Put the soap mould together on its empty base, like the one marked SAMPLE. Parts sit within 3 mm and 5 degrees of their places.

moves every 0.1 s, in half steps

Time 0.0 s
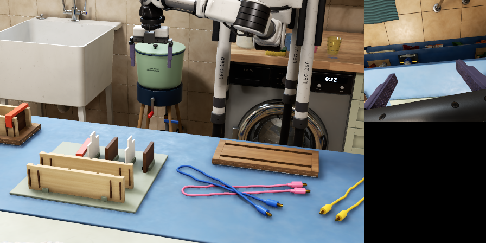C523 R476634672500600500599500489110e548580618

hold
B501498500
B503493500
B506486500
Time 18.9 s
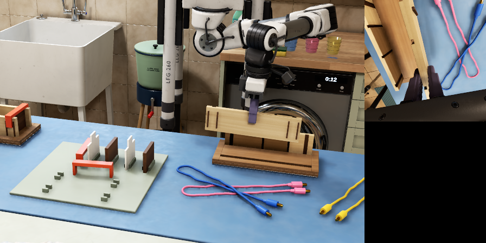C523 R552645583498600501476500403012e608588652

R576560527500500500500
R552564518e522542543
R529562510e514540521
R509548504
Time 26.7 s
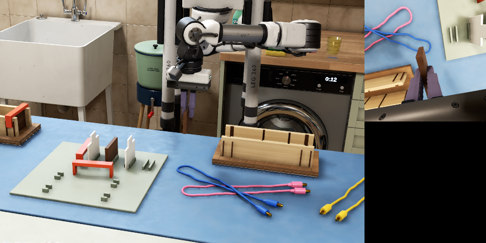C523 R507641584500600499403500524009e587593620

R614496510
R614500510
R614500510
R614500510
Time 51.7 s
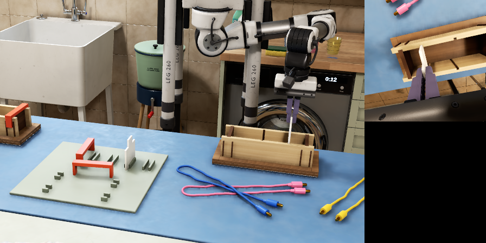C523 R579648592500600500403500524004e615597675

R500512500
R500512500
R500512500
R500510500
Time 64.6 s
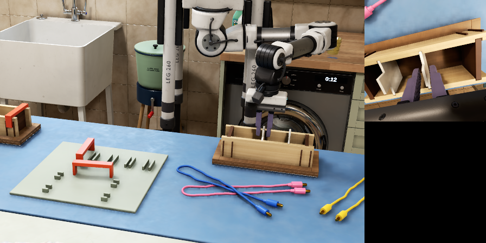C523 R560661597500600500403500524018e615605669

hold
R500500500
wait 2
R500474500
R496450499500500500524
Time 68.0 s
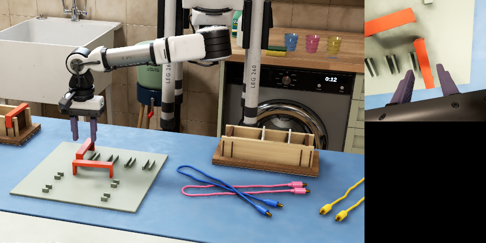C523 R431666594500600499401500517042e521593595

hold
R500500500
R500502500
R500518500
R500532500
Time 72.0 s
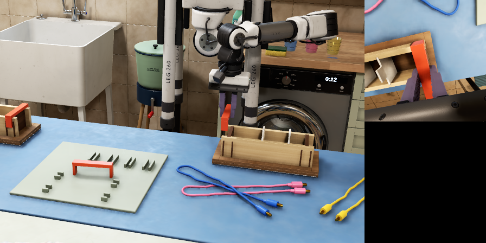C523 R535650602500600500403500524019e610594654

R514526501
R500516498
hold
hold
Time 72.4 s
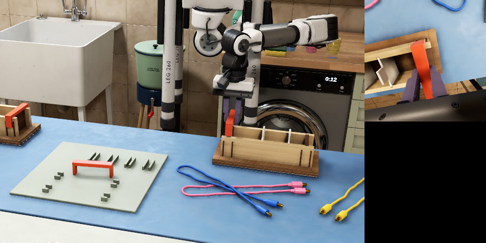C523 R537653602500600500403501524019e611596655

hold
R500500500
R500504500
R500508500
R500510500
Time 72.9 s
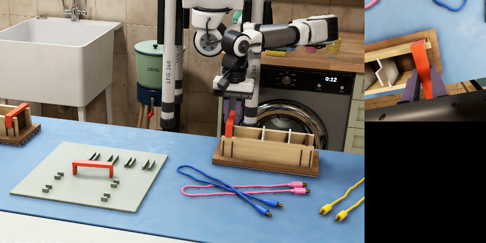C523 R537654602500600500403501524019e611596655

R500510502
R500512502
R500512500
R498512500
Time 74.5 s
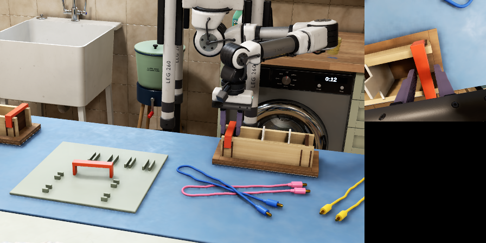C523 R537663603501600500403501524033e611600655

hold
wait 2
R498476498500500500509
R491452496500504500500
R456444483500514500500
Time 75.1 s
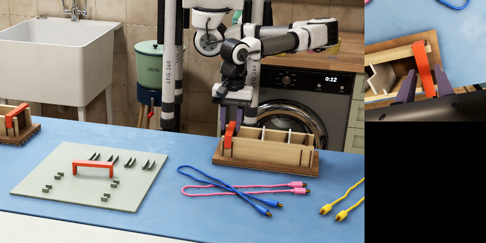C523 R536658602500600500403501525033e611598654

R420456470500524500500
R396472460500538500500
R390484458500548500500
R388490460500552500500
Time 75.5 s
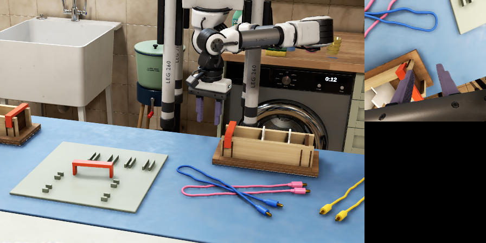C523 R517651595501600500412501548042e599593633

R388494458500552500500
R388496458500552500500e411512401
R390498458500552500500e409510413
R390500458500552502500e403510422
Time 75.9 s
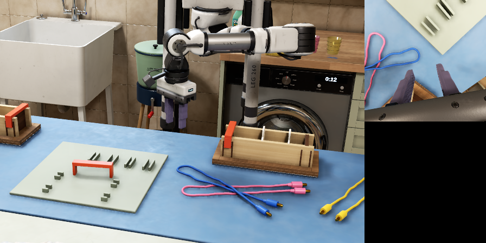C523 R493650587501600500436501577042e580594613

R388502458500552502500
R388506458500552502500
R388508458500552500500
R390510456498552500500
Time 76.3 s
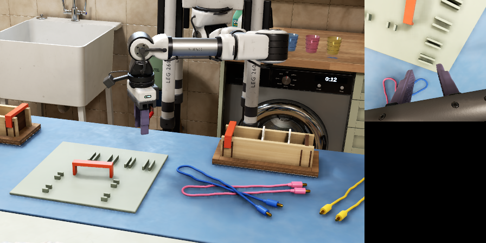C523 R470651579501600500469500595042e558596600

R390516456498550502500
R392526459500548502500
R397536462500546502500
R421546468498534502500
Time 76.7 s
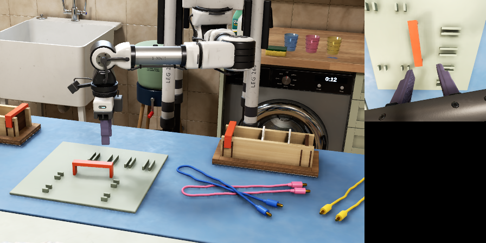C523 R447655571500600500504500600042e535600594

R449552478498518502500
R478546488
R493534495500502500500
R500518500
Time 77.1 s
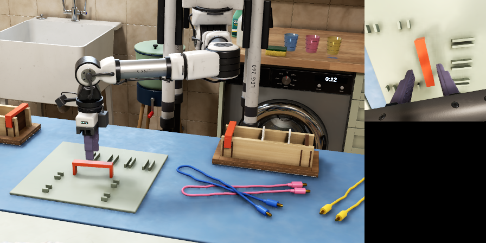C523 R440665568500600500512500599042e527605593

hold
hold
hold
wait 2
R500518500
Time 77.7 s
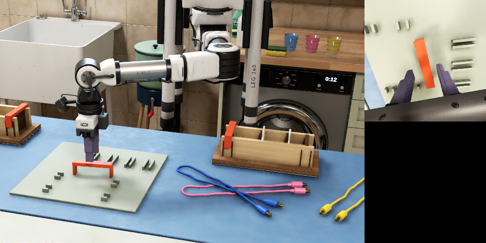C523 R440665568500600499513501599042e527605593

R500534500
R500538502
R500530502500500500460
R500520500500500500460
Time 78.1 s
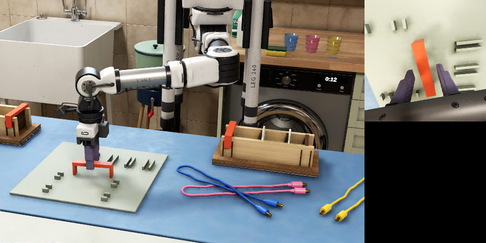C523 R440672569500600499513500599042e527609593

R500512500500500500460
R500506500500500500465
hold
hold
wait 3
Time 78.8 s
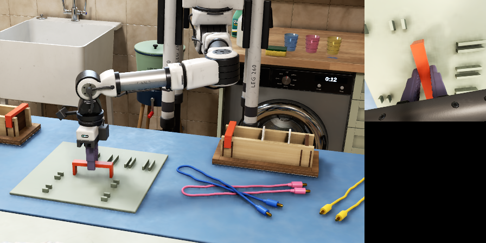C523 R440673568500600499513501599019e527609593

R502478500500498500500
R508450502
R528424503500492500500
R552414506500484500500e553460508
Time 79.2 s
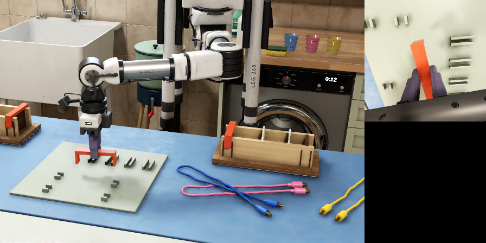C523 R444662569500600499509501600019e530605593

R575420510500476500500e575464512
R591434514500472500500
R599450515500470500500
R605462516500468498500
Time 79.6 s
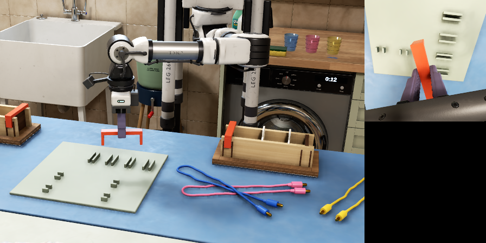C523 R463650572500600499489501599019e547598597

R609470517500466498500
R611478517502466500500
R611482517502468500500
R611486517500468500500
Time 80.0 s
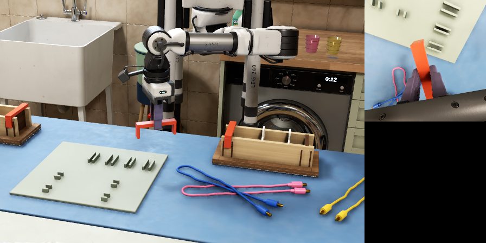C523 R486645575500600499465501594019e568594605

R611490517500468498500
R613492518500468498500
R613496518502468500500
R611496517502466500500
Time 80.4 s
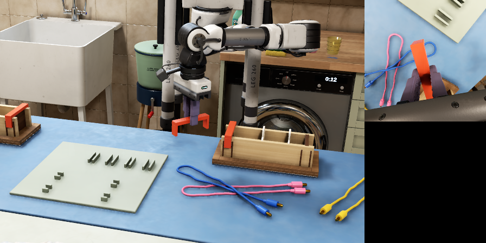C523 R509644578500600499444500583019e587593619

R611498517500466500500e570510579
R611500517500468498500
R611502517500468500500
R611500517500468500500
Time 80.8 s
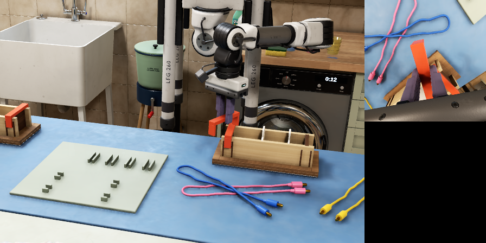C523 R532644581500600499426500568019e601595636

R611502517500468498500
R611502517500468498500
R611504517500468500500
R611504517502466500500
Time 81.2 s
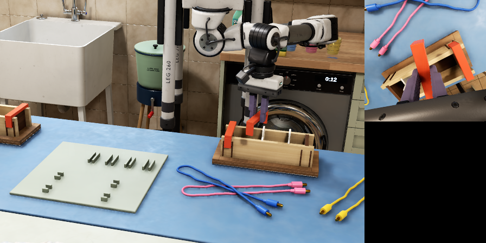C523 R556644584500600499413500549019e610596654

R611504517502468500500
R611506517500468498500
R611510517500472498500
R607514517500478500500
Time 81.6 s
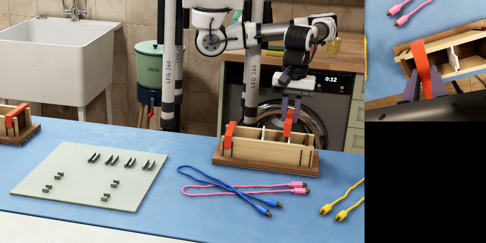C523 R579646588500600500404500529019e614598669

R589520513500486500500
R568526509
R536528505500498498500
R512526502
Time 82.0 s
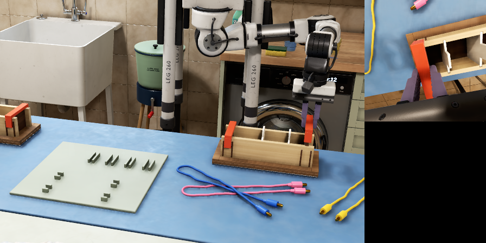C523 R591651589500600500403500524019e616601676

R500516500
hold
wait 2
R498500500
R498504500
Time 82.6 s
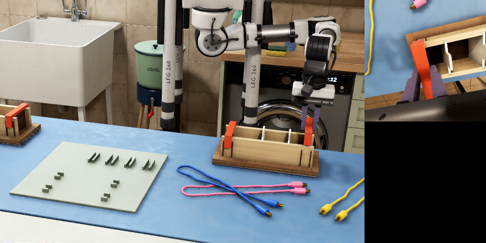C523 R591653589501600500403501524019e616602676

R500508500
R500510500
R500510500
R500512500
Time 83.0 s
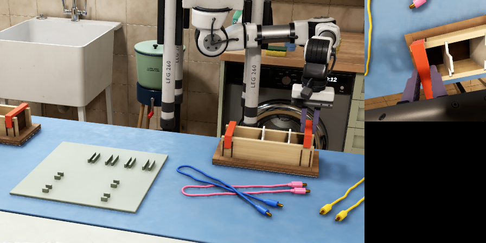C523 R591655589501600500403500524019e616603676

R500512500
R500512500
R500512500
R500512500e502512502
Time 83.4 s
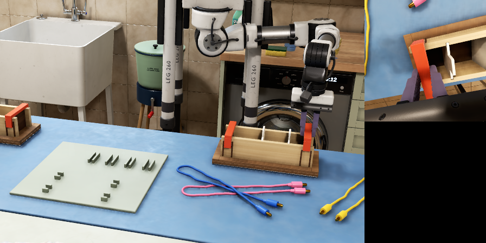C523 R591657589501600500403501524019e616604676

R500510500e502512502
R500510500
R500512500
R500512500
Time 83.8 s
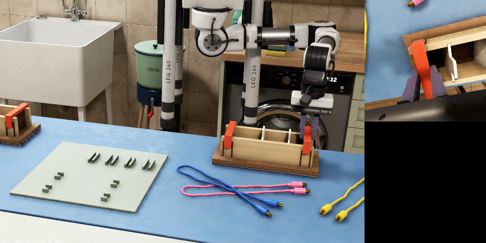C523 R591660589501600500403501524019e616606676

R500512500
R500512500500500500514
R500510500
R500506500
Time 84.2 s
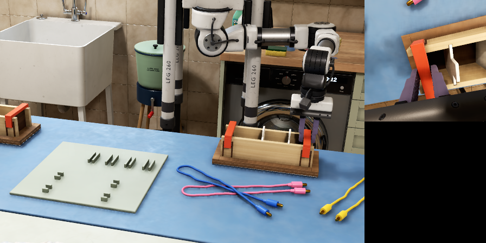C523 R591662589501600500403501524030e616607676

hold
R500502500
hold
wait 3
R500476500
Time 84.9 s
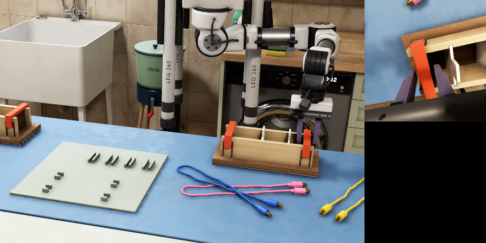C523 R591662589501600500403501524033e616607676

R502450500500500500510
R502422500
R502406500500500500527
R500400500
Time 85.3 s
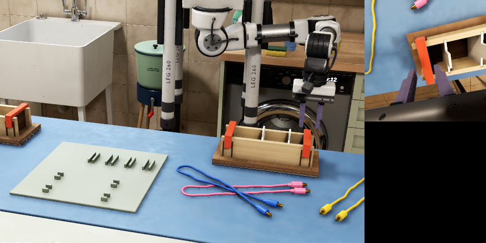C523 R591648589501600500403501524033e615600676

R500408500e490444498
R500432500e488442500
R500458500e489454502
R500482500e494476501
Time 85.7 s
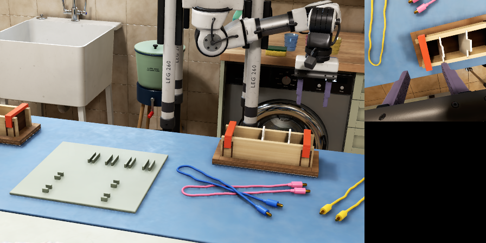C523 R591633589501600500403501524060e613589676

hold
R500500500
hold
hold
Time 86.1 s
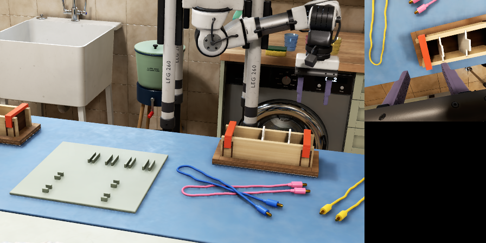C523 R591632589501600500403501524060e613588676

hold
hold
hold
hold
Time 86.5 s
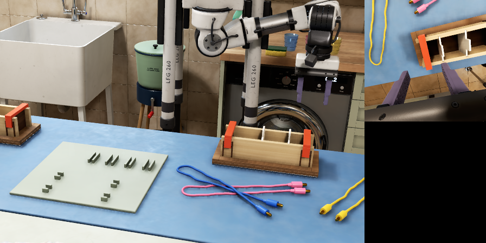C523 R591632589501600500403501524060e613588676

done
